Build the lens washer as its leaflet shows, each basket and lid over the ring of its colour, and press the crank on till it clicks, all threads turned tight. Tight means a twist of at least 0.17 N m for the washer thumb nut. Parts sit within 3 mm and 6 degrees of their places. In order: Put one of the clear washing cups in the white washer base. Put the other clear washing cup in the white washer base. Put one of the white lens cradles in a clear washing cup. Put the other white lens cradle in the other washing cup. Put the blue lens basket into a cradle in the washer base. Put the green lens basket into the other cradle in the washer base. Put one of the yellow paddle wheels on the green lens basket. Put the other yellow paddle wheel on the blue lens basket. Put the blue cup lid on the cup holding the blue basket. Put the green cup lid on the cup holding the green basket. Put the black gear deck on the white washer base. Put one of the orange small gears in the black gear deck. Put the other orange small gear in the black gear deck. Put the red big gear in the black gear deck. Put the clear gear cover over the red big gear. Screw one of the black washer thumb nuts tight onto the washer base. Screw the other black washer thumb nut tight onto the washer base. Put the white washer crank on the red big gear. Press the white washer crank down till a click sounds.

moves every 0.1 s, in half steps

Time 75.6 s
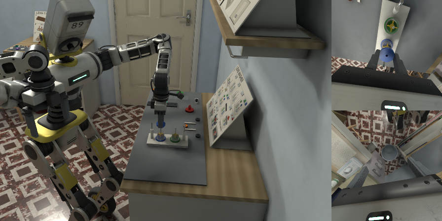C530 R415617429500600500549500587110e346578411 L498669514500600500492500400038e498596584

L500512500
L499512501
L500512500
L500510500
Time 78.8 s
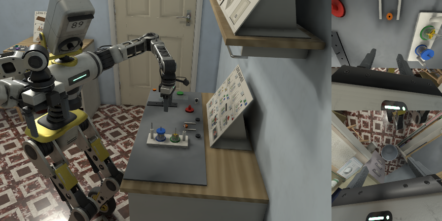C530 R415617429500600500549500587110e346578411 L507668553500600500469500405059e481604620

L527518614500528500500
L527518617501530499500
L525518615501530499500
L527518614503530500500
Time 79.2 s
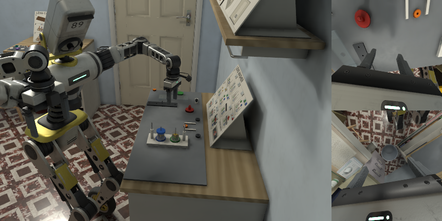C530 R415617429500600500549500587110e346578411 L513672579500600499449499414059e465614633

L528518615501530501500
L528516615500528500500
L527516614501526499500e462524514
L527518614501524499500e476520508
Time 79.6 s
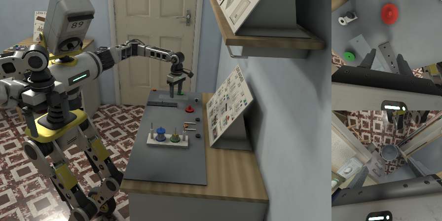C530 R415617429500600500549500587110e346578411 L518676605500600500432499427059e454619638

L527518614500520500500e485510505
L525518613501516499500e492502503
L525516604501510499500e500498500
L522518590503506500500e513498495
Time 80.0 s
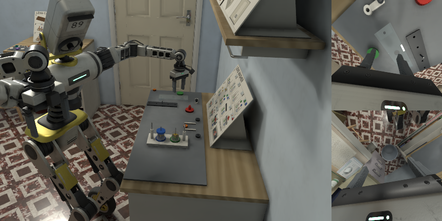C530 R415617429500600500549500587110e346578411 L524680629499600499424499435059e452620638

L518518565501504499500e515494495
L512518537e511492497
L506516517e507496498
Le504502498
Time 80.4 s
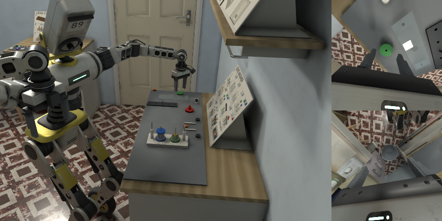C530 R415617429500600500549500587110e346578411 L526683639500600499423499437059e455619638

L501502501
hold
L500500500
hold
hold
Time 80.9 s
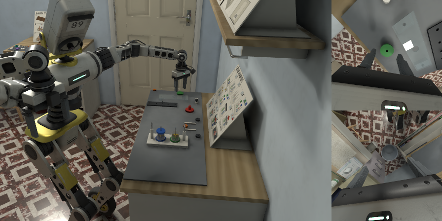C530 R415617429500600500549500587110e346578411 L526684640500600500423500437059e455620638

L500500497
hold
hold
L500510500
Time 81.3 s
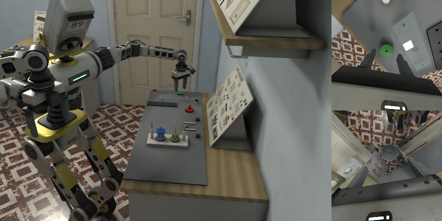C530 R415617429500600500549500587110e346578411 L526684639500600500423500437059e455620638

L501520501
L503524500
L500522500
L500516500
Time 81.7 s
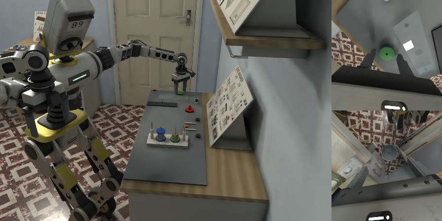C530 R415617429500600500549500587110e346578411 L526689639500600500423500437059e456619637

L500512500
L501508499
hold
Le503494500
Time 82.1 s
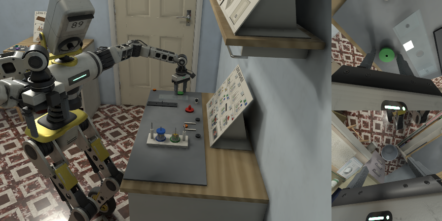C530 R415617429500600500549500587110e346578411 L527691639500600500423500437059e457619637

L500500500500500500469
L500500500
hold
hold
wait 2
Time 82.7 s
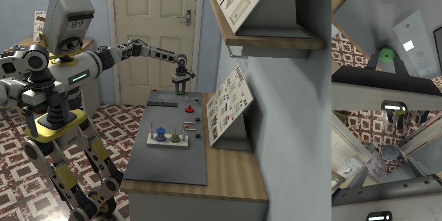C530 R415617429500600500549500587110e346577411 L527691639500600500423500437040e457618637

L500484497
L498466490
L495448465500498500500
L494438436501494501500
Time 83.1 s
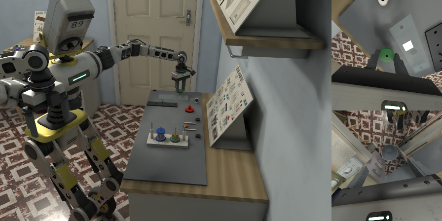C530 R415617429500600500549500587110e346577411 L526685637500600500423500436040e455618638

L492448410501488501500
L492466390500484500500
L492478381499480501500
L489484379499476501500
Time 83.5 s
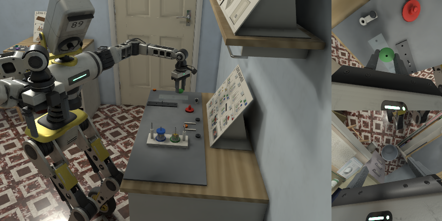C530 R415617429500600500549500587110e346577411 L524675613500600501431500428040e457617637

L489488379499474501500
L490488380497472500500
L490488380499468499500
L489486379500468500500
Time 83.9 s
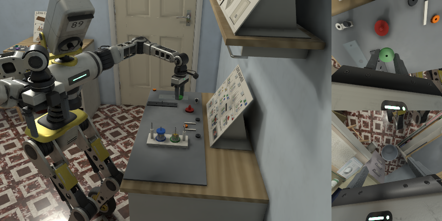C530 R415617429500600500549500587110e346577411 L522672586500600500448500414040e467612632

L489486379499468501500
L490488380499468501500e564468445
L490488380499470499500e565462435
L490486380499472499500
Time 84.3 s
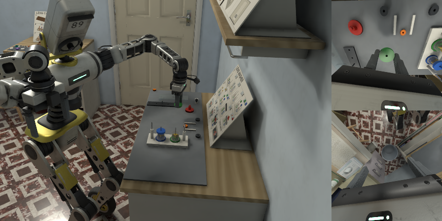C530 R415617429500600500549500587110e346578411 L520669559500600500470500405040e482605619

L489486381500474500500
L489486381500476500500
L490488380497480500500
L492490384497486500500e539476402
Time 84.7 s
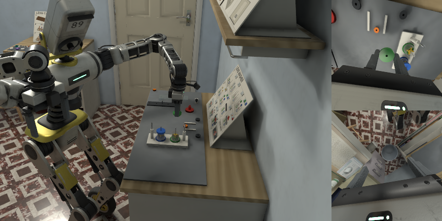C530 R415617429500600500549500587110e346577411 L517666532500600500487500401040e494600599

L491496400500492500500
L493498418
L495506448
L498510470
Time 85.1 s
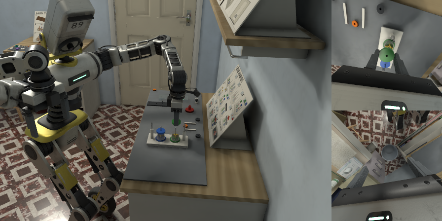C530 R415617429500600500549500587110e346578411 L516666514500600501491501400040e499597583

L498508487
hold
hold
hold
hold
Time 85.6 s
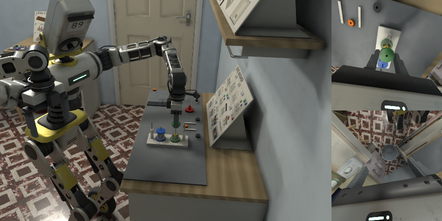C530 R415617429500600500549500587110e346578411 L515667512500600500491500400040e499598581

L500500500500498500500
hold
L500504500
L500508500
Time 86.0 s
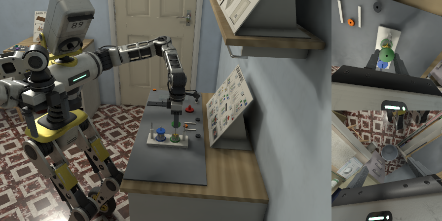C530 R415617429500600500549500587110e346578411 L515668512500600500492500400040e499598581

L500510500
L500510500
L499512501
L499512501
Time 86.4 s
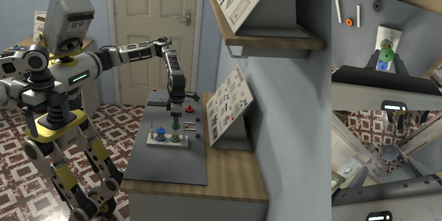C530 R415617429500600500549500587110e346578411 L515670513500600500492500400040e500599581

L500510500
L500510500
L500512500
L500512500
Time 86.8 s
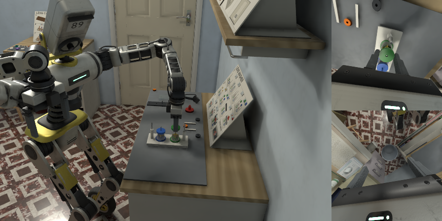C530 R415617429500600500549500587110e346578411 L515673513500600500492500400040e500600581

L500510500
L500510500
L500512500
L500512500
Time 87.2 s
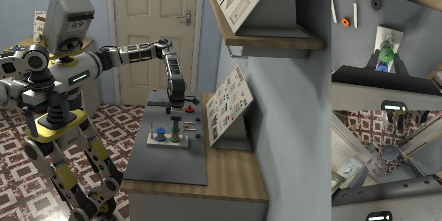C530 R415617429500600500549500587110e346578411 L515675513500600500492500400040e500601580

L500512500
L500510500
L500510500
L500510500
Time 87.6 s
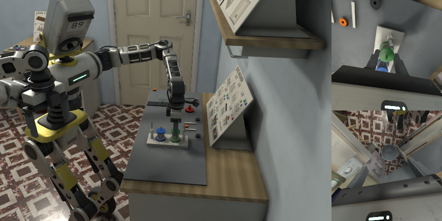C530 R415617429500600500549500587110e346578411 L515677513500600500492500400040e500602580

L500508500
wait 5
L501502501
hold
hold
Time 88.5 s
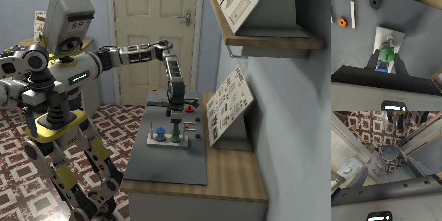C530 R415617429500600500549500587110e346578411 L515678513500600500492500400040e500603580

hold
L499502501500500500516
hold
L500500500
hold
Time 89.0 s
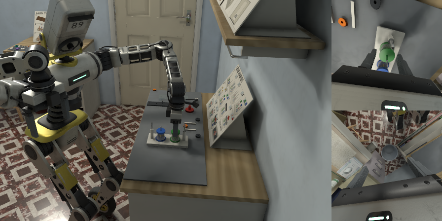C530 R415617429500600500549500587110e346578411 L515678513500600500492500400056e500603580

L500492500
L500476500
L499454507
L496434521
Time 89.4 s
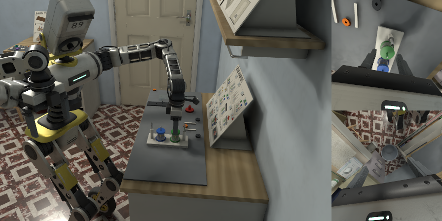C530 R415617429500600500549500587110e346578411 L515673513500600500492500400056e500601582

L493438545500500500494
L486466575e476484574
L482494599
L481512612
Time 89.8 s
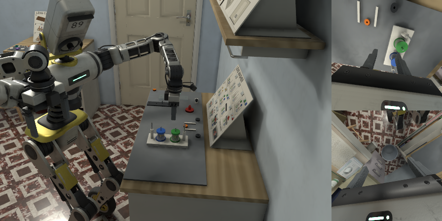C530 R415617429500600500549500587110e346578411 L512665529500600500492500400050e494598598

L479520618
L479520621
L479520621
L479522621
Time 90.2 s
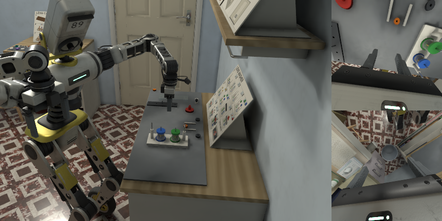C530 R415617429500600500549500587110e346578411 L508669556500600499492499400050e479606622

L479522621
L479520621
L477520619e389556555
L477520619
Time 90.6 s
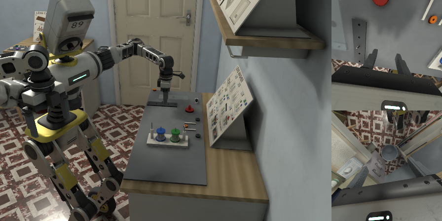C530 R415617429500600500549500587110e346578411 L503673582500600499492499400050e456618637

L480522611
L484522595
L490522571
L494520541
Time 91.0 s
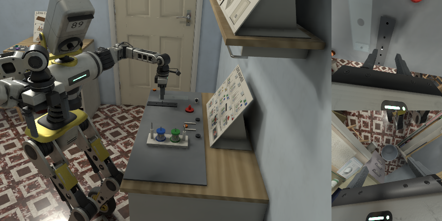C530 R415617429500600500549500587110e346578411 L499678603500600499492499400050e438624642

L498516520e490508499
L500508506
hold
hold
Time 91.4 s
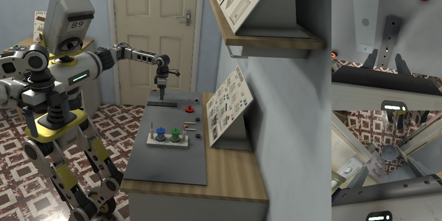C530 R415617429500600500549500587110e346578411 L499680605500600500492500400050e436625642

L500500500
L500502500
L500516500
L500532500
L501540501
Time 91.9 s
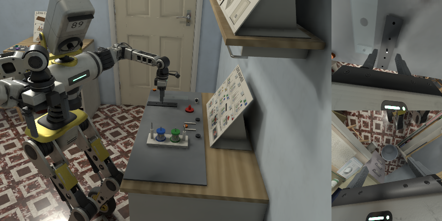C530 R415617429500600500549500587110e346578411 L499684605500600500492500400050e436625642

L501540499
L500532500e504504498
L500522500
L500512500
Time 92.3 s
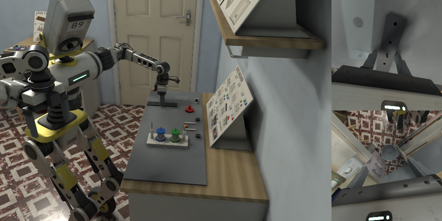C530 R415617429500600500549500587110e346578411 L499691605500600500492500400050e438625641

L500508500
hold
hold
L500500500500502500484
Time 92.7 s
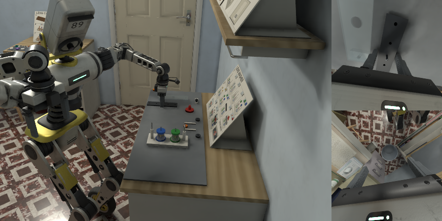C530 R415617429500600500549500587110e346578411 L499692605500600500492500400050e438625642

hold
hold
hold
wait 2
L500486497
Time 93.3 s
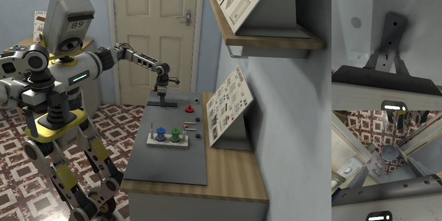C530 R415617429500600500549500587110e346578411 L499692605500600500491500400043e438625642

L501468490
L502452466
L506440439e539494493
L508444414e565486487
